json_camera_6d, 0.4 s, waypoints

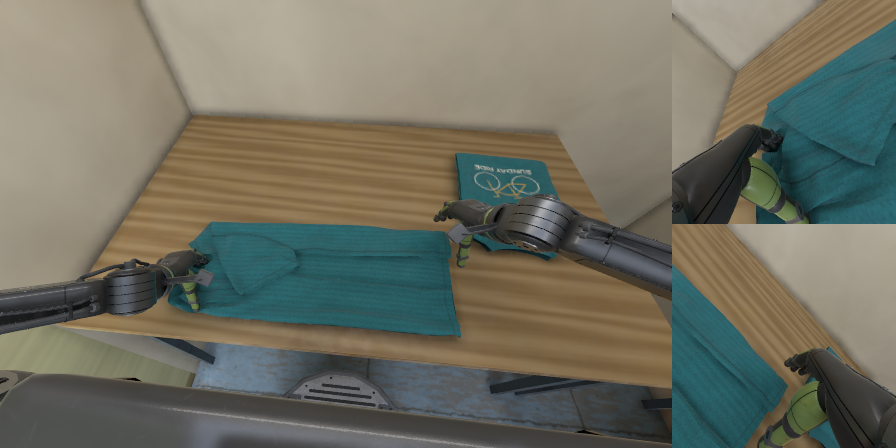R 249 32 605, 0 58 81, -16 -80 57, 96, tips 15 -12 123, 21 106 124, 4 106 126, -13 107 122, -28 104 102. L -323 137 654, 0 60 80, 16 79 -60, 96, tips 15 12 123, 21 -106 124, 4 -105 125, -13 -107 121, -28 -104 102. Base. Head 6 54. Camera 629, 0 -58 -81
{"right": {"position": [0.249, 0.032, 0.605], "rotation": [-0.987, 0.131, -0.098, -0.164, -0.802, 0.574], "gripper": 0.096, "thumb": [0.015, -0.012, 0.123], "index": [0.021, 0.106, 0.124], "middle": [0.004, 0.106, 0.126], "ring": [-0.013, 0.107, 0.122], "little": [-0.028, 0.104, 0.102]}, "left": {"position": [-0.323, 0.137, 0.654], "rotation": [0.988, -0.128, 0.092, 0.157, 0.787, -0.596], "gripper": 0.096, "thumb": [0.015, 0.012, 0.123], "index": [0.021, -0.106, 0.124], "middle": [0.004, -0.105, 0.125], "ring": [-0.013, -0.107, 0.121], "little": [-0.028, -0.104, 0.102]}, "base": [0.000, 0.000, 0.000], "head": [0.098, 0.950]}

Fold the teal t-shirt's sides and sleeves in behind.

{"right": {"position": [0.249, 0.032, 0.605], "rotation": [-0.986, 0.131, -0.098, -0.164, -0.803, 0.574], "gripper": 0.096, "thumb": [0.015, -0.012, 0.123], "index": [0.021, 0.106, 0.124], "middle": [0.004, 0.106, 0.125], "ring": [-0.013, 0.107, 0.122], "little": [-0.028, 0.105, 0.102]}, "left": {"position": [-0.322, 0.141, 0.653], "rotation": [0.988, -0.128, 0.091, 0.157, 0.780, -0.606], "gripper": 0.096, "thumb": [0.015, 0.013, 0.123], "index": [0.021, -0.106, 0.124], "middle": [0.004, -0.102, 0.126], "ring": [-0.013, -0.107, 0.121], "little": [-0.028, -0.105, 0.102]}, "base": [0.000, 0.000, 0.000], "head": [0.097, 0.950]}
